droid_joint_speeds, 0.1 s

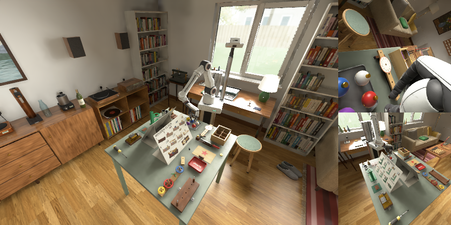R joints 31 19 118 -110 -80 36, 507 -81 119, 37 11 -92, -18 98 5, 3, tips 22 49 176, 23 84 178, 9 62 105, -14 57 94, -30 55 85. Torso joints 581. Base. Camera 1767 191 1064, -76 -34 -56, -40 92 -1

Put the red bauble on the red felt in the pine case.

[0.06, 0.01, 0.03, 0.02, -0.03, -0.19, 0.98, 0.000, 0.000, 0.000, 0.000, 0.000, 0.000, 0.000, 0.000, 0.000, 0.000, 0.000, 0.000, 0.000, 0.000, 0.000, 0.000, 0.000, 0.000, 0.00]
